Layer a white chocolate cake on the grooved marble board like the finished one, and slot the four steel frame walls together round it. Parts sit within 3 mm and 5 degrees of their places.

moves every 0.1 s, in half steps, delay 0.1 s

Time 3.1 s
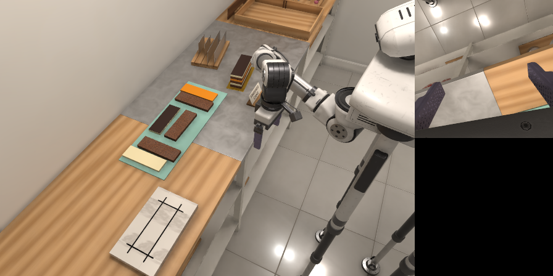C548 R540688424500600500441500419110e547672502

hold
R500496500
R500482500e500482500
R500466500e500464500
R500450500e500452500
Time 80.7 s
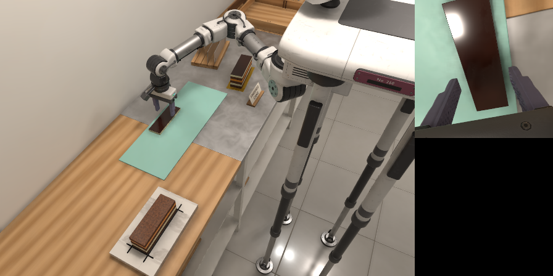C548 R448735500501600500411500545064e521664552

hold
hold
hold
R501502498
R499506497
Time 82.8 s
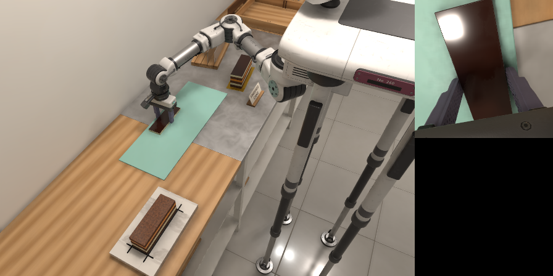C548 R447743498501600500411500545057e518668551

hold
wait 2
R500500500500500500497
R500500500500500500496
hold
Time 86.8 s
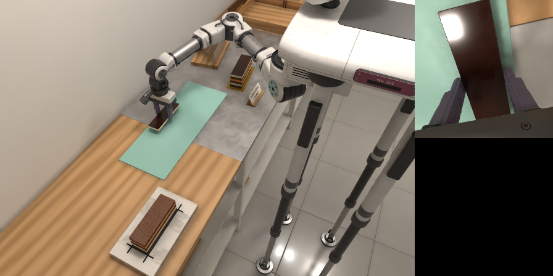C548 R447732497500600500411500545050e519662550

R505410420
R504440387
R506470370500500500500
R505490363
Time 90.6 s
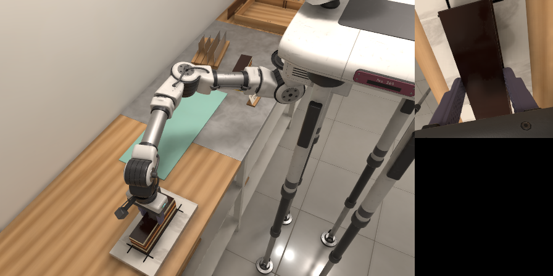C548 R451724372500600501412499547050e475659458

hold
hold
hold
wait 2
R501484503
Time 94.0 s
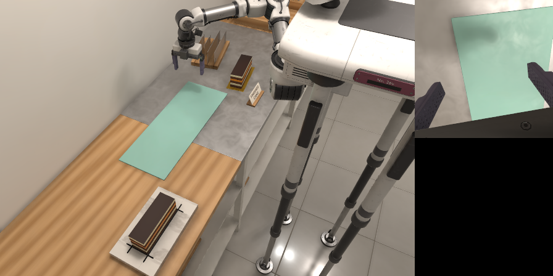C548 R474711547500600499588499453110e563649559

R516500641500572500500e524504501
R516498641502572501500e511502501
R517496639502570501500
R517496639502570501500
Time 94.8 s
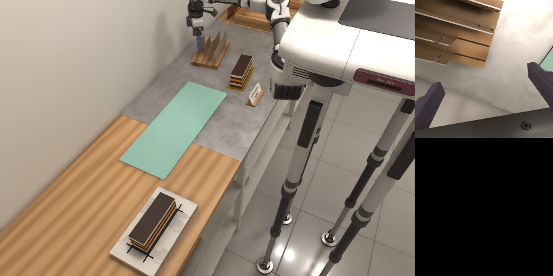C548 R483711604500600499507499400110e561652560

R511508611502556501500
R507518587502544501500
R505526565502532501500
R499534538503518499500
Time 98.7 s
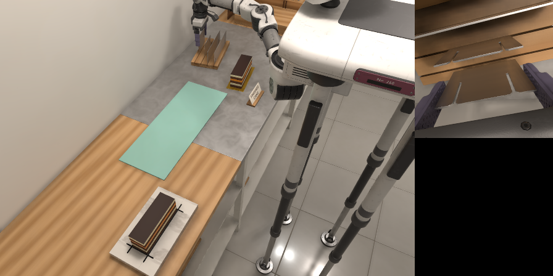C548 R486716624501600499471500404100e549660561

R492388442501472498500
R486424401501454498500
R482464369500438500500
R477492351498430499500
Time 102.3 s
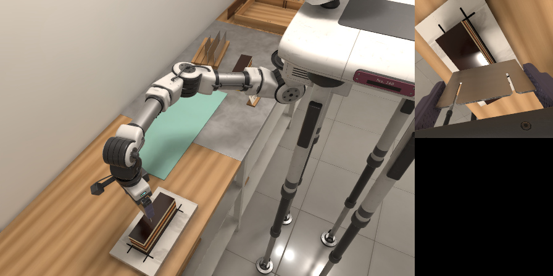C548 R443704366501600502425500566100e479657446

R482516412499458502500
R485526445499474502500
R490530472499486502500
R491520491497494501500
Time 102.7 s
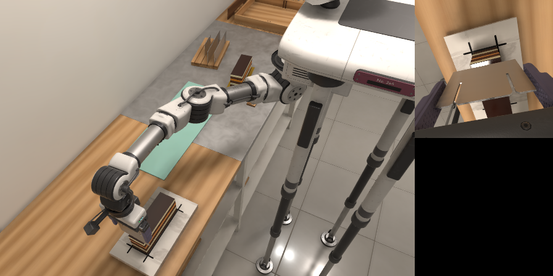C548 R440709352501600502412500547100e486661428

hold
R497500501
hold
hold
R499510502502502501500
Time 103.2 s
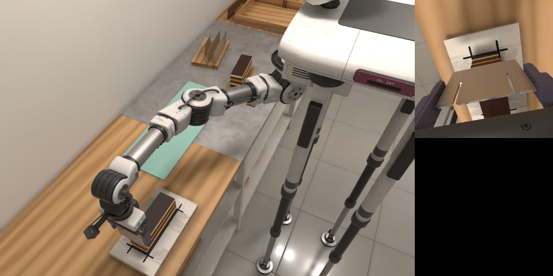C548 R440709352500600501412500547100e485661428

R499522502
R499538502
R499548502
R499554502
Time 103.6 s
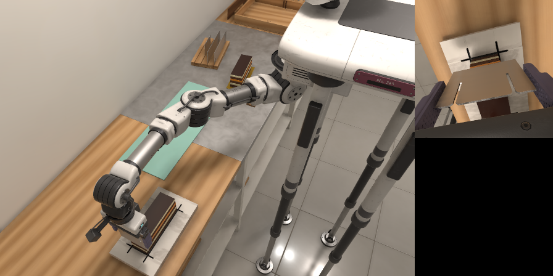C548 R440716352500600502412499547100e484665429

R499556502
R500554500
R502548501
R501530503
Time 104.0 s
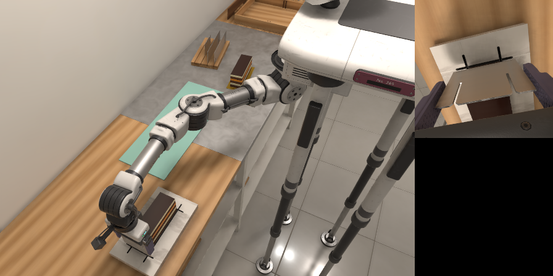C548 R440727352500600502412499547100e483670431

R502514505
hold
hold
hold
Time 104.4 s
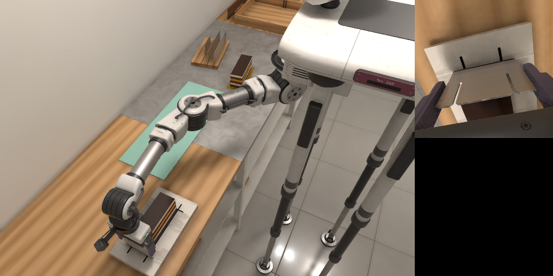C548 R440729353500600502412499547100e482671432

hold
hold
R502498501
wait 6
R500502500
R500504500
R500508500
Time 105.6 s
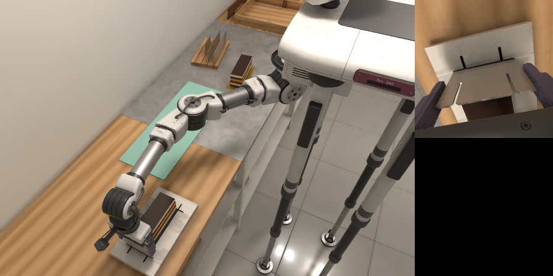C548 R440729353500600502412499547100e482671432

R500508500
R500510500
R500508500
R500506500
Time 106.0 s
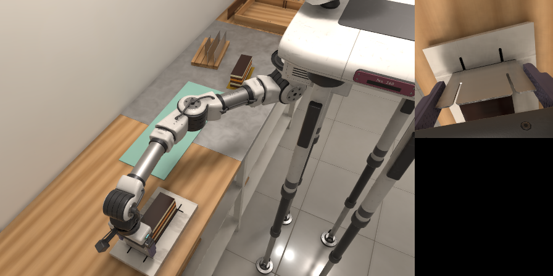C548 R440731353500600502412499547100e482672432

hold
hold
R500502500500500500510
hold
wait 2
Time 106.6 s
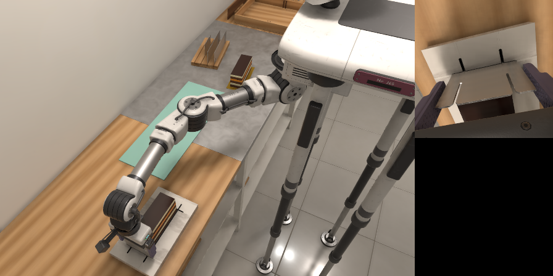C548 R440732353500600501412499547102e482672432

hold
R500500500
hold
hold
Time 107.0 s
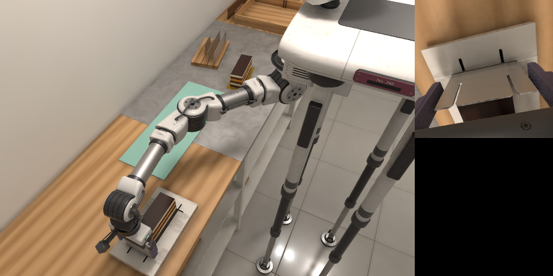C548 R440732353500600501412499547110e482672432

R500482500
R501460503
R503428511500502500500
R506412528500504500500
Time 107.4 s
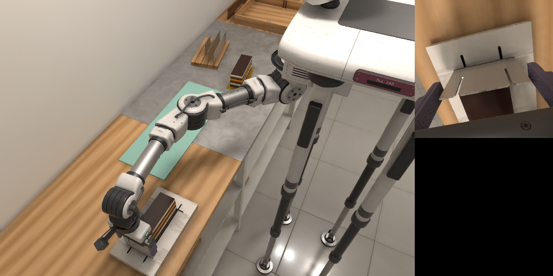C548 R441724354500600501412499548110e482668433

R513426572500510500500
R521458616500516500500
R524486642501520498500
R529496645501522498500
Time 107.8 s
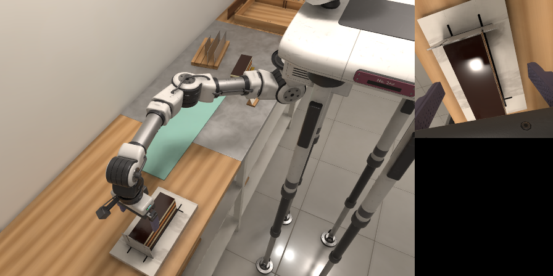C548 R444714373500600501417499556110e475661457

R529502645501522498500
R529500645501522498500
R528500647501522498500
R528500647501522498500
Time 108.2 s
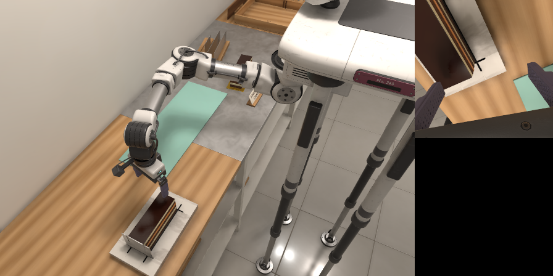C548 R450713402499600501427499568110e476658488

R528500647501522498500
R527502644501520498500
R527500644501520498500
R527500644501522498500
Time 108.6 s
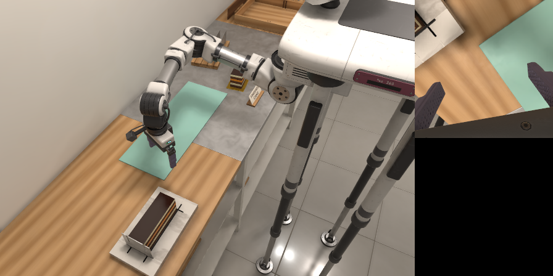C548 R457713435500600501439499579110e486657516

R528500647501522498500e584506622
R528500647501522498500e594510615
R527500644501522498500e601512606
R527500644501522498500
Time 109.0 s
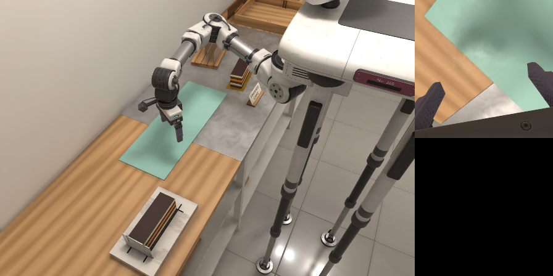C548 R462713461500600501450499587110e505658539

R527500644501520498500
R527498644500520500500
R525498643500520500500
R525500643501522498500
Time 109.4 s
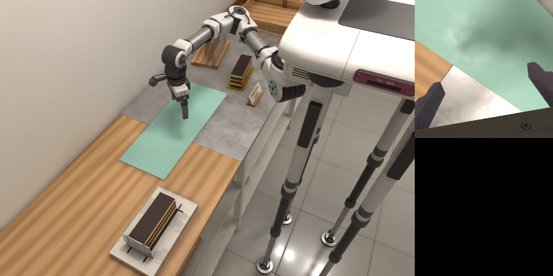C548 R468712490500600500463500593110e529660555

R527500644501522498500
R527498644500522500500
R525498643500520500500
R525498643502520501500e590514512
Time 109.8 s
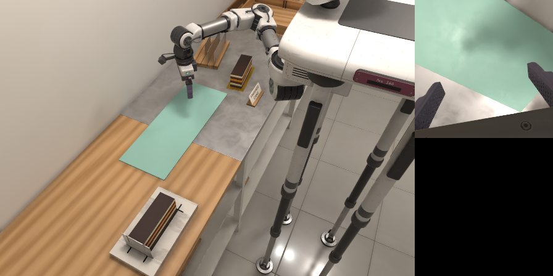C548 R474712519501600500478500597110e552663561

R525498643502522501500e581516508
R525498643502522501500
R527498644501522498500
R527498644501520498500
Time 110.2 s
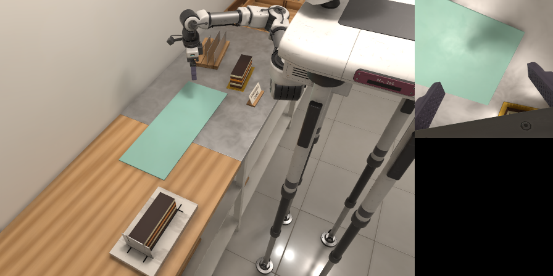C548 R479712548501600500493500600110e567666562

R525498643500520500500
R525498643502522501500
R525498643502522501500
R525496643502522501500
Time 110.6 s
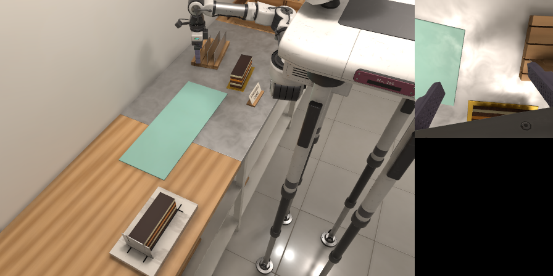C548 R485712578501600499508501600110e572666562

R525498643502520501500
R524498642502520501500
R522500633502520501500
R519504620503518499500
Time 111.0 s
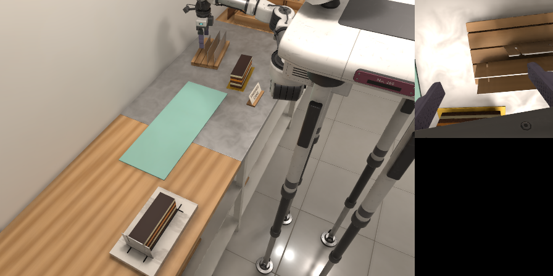C548 R491711606500600499522501598110e568666562

R514516595503514499500
R508526572502510501500
R501536541
R500536518
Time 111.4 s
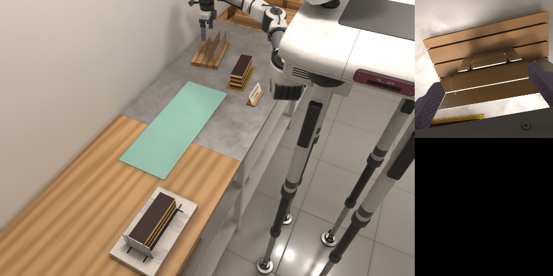C548 R494716621501600499530501596110e561668563

R496524503
hold
hold
hold
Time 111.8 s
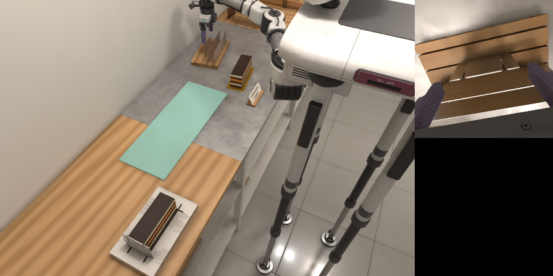C548 R494719622501600499529500596110e561669563

hold
R500514500
R500532500
R502552501501502498500
R500558500
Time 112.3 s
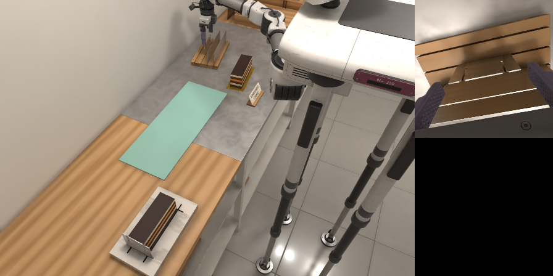C548 R494723622501600500529500596110e561672563

R500552500
R500538500
R500522500
hold
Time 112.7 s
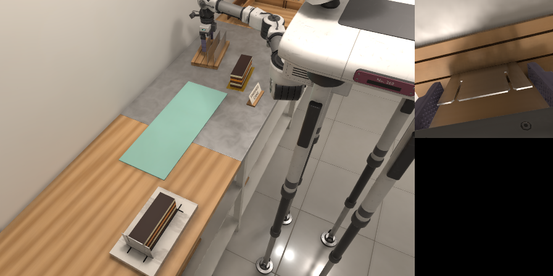C548 R494733622501600500530500595110e562676563

hold
R500498500500500500493
hold
hold
hold
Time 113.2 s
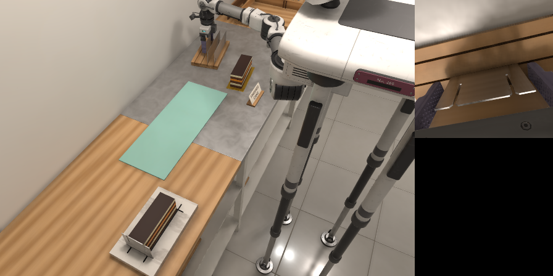C548 R494733622501600500530500595109e562676563

hold
R500500500500500500493
hold
R500500500500500500493
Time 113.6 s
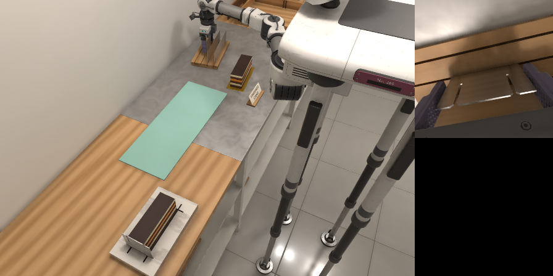C548 R494733622501600500530500595100e562676563

hold
hold
R500500500500500500504
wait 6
R500484500
R500464500
R500430500
R502406496500498500500
R498384486500492500500
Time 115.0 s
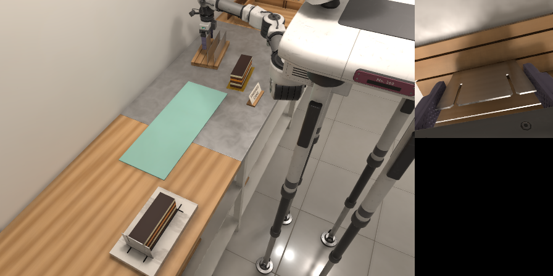C548 R494724622501600500530500595100e561670563

R495384466500482500500e505450494
R489414425500458500500
R487454390498438499500
R484484368498426499500e552484495
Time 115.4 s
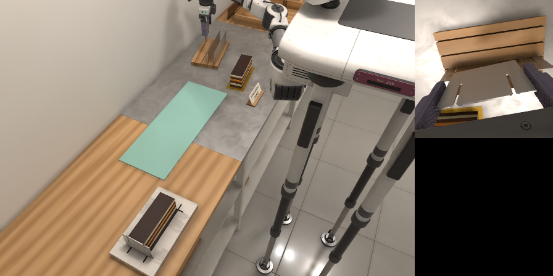C548 R492704612501600501510499599100e567662562

R484496364498424499500e547478492
R483502361498422499500e535482493
R483502361498422499500
R481504362498422499500
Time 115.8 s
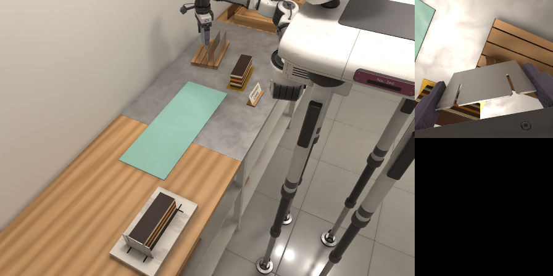C548 R489703584501600501458499591100e574659561

R483502363498424499500
R483502363498424499500
R483502363498422499500
R481502362498422499500e469484500
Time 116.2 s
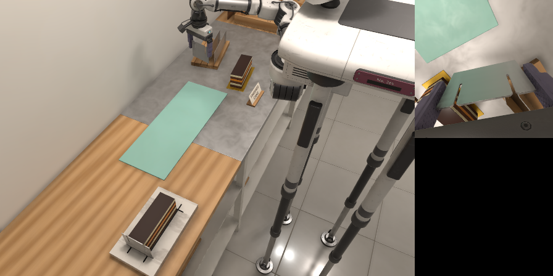C548 R485703557501600502418500557100e572659561

R481502362497422501500e462472496
R482502360498424499500
R482502360498422499500
R481502362498422499500
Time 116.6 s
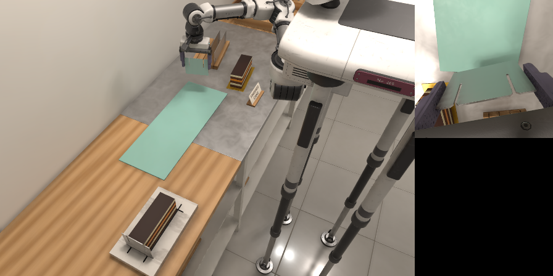C548 R481703529500600502400500506100e562656561

R482500365497422501500
R483500363497424501500
R483500363498424499500
R483500363500424500500
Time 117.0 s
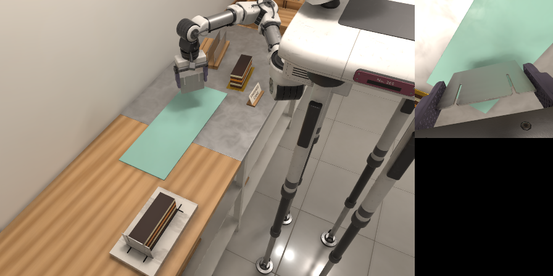C548 R477703502500600501412500453100e542656558

R482500365500424500500
R482500365498424499500
R482498365498424499500
R482498365498424499500
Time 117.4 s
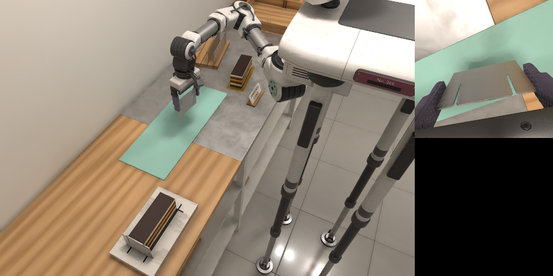C548 R473703474500600501449501414100e517656548

R482498365500424500500
R484500364500424500500
R483500366500424500500
R482500365498424499500
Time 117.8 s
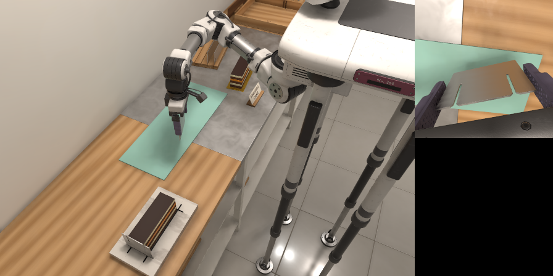C548 R469703447500600501500501400100e494656528

R482498365498424499500
R482498365498424499500
R482498367499424502500
R482502372499428502500
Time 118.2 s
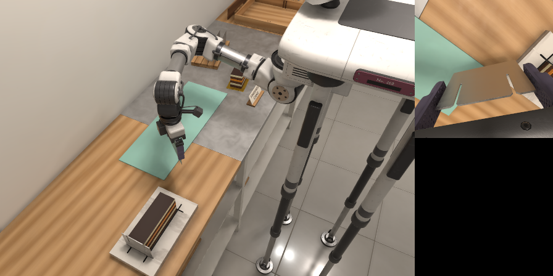C548 R465703416501600501558501418100e479658503

R484504382499434502500
R485512402498446499500
R488518427498458499500
R491526457500474500500
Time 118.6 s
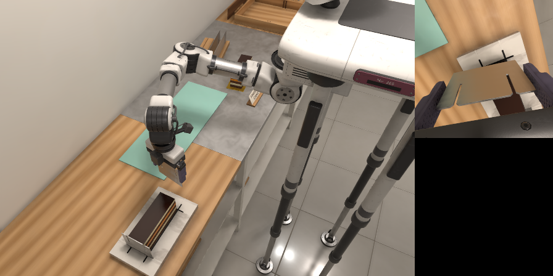C548 R462705397501600501583500445100e474660482

R494526477499486502500
R496518491
hold
R499500502500500500500
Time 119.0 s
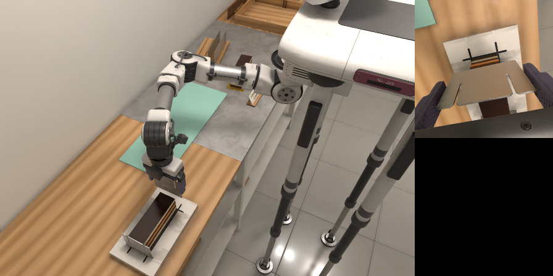C548 R461709392500600501588500453100e474662480

hold
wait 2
R501510498
R499522497
R499538497498500499500
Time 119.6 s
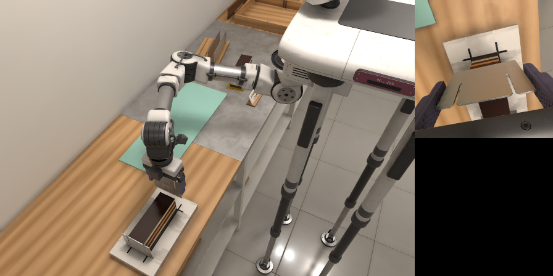C548 R461711392500600501588500453100e473663480

R498548499
R500556500
R500554500
R498550499
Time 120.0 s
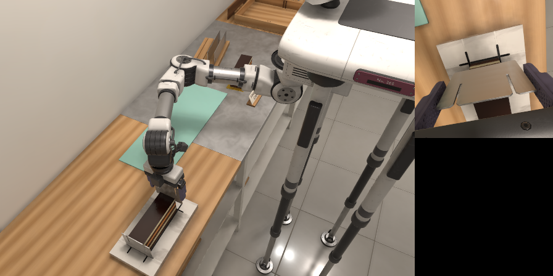C548 R461721392501600500588500453100e473669480

R498542499
R497528496
R498512495
hold
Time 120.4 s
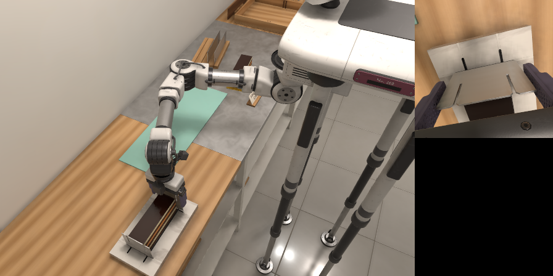C548 R461728391501600500588500453100e473672480

hold
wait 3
R500502500
R500506500
R500508500
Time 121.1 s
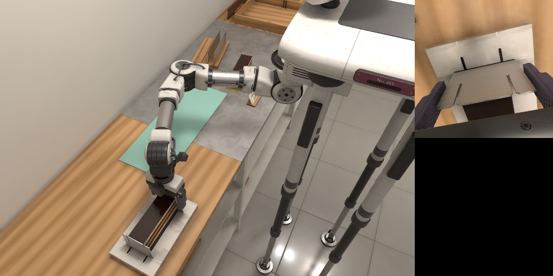C548 R461729391500600500588500453100e472672480

R500508500
R500508500
R500508500
R500506500
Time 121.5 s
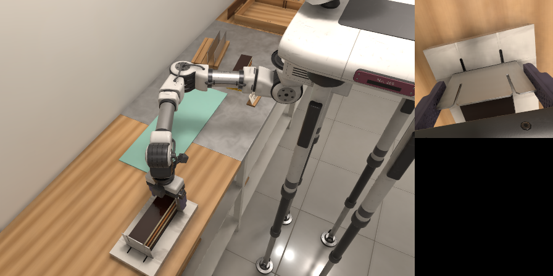C548 R461731391501600500588500453100e472673480

hold
hold
R500502500500500500510
hold
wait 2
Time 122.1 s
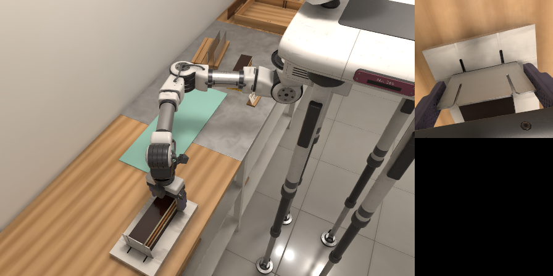C548 R461731391500600500588500453110e472673480

hold
hold
hold
hold
R500482500
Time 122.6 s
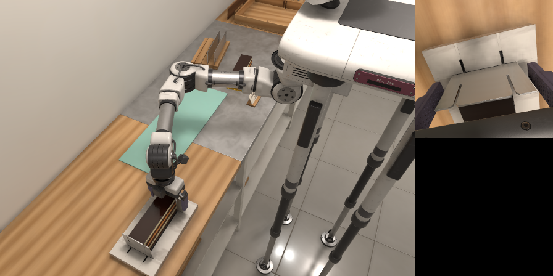C548 R461731391500600500588500453110e472673480

R500460500500502500500
R501430507500504500500
R504416522500508500493
R512426565500522500500
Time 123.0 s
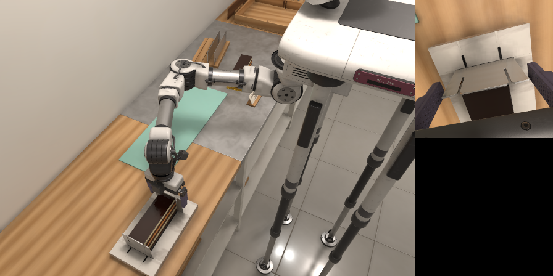C548 R461722392500600500587500451110e473667481

R520452607501540498500
R523476635501550498500
R525488641501552498493
R525494641501552498500
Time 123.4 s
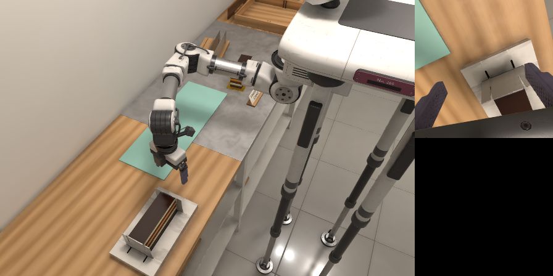C548 R465712417500600500568500426096e479663505

R525496641501552498493
R524496642503552499500
R524496642503552499493
R525494641501552498500
